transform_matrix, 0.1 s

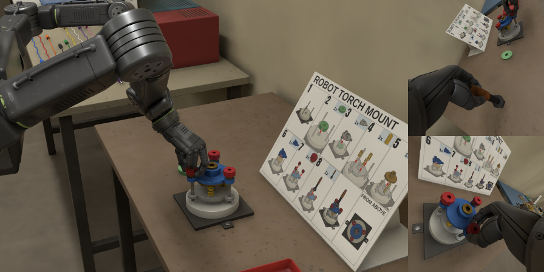R 475 -67 117, 0 0 -100, 78 -63 0, 20, tips 12 22 104, 20 54 105, 5 55 106, -8 33 50, -18 33 46. L 463 361 190, 0 0 -100, -76 65 0, 14, tips 13 -24 105, 18 -53 106, 4 -50 106, -10 -45 102, -23 -46 92. Base. Camera 260 -1041 715, 22 86 -46, 97 -25 -2
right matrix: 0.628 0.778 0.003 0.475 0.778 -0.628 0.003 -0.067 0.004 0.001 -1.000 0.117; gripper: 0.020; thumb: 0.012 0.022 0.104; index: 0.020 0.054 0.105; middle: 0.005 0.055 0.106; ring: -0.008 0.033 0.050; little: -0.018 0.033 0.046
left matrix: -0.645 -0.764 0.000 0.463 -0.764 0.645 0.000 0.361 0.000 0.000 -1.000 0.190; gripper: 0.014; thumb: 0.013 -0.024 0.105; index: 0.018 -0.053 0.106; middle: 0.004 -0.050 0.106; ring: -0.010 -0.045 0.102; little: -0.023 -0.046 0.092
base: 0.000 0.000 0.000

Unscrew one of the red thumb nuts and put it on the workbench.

right matrix: 0.628 0.778 0.003 0.474 0.778 -0.628 0.003 -0.066 0.004 0.000 -1.000 0.117; gripper: 0.005; thumb: 0.015 0.044 0.096; index: 0.018 0.043 0.102; middle: 0.005 0.043 0.101; ring: -0.008 0.034 0.048; little: -0.018 0.034 0.044
left matrix: -0.645 -0.764 0.000 0.463 -0.764 0.645 0.001 0.361 -0.001 0.000 -1.000 0.190; gripper: 0.000; thumb: 0.015 -0.039 0.100; index: 0.017 -0.039 0.101; middle: 0.004 -0.048 0.104
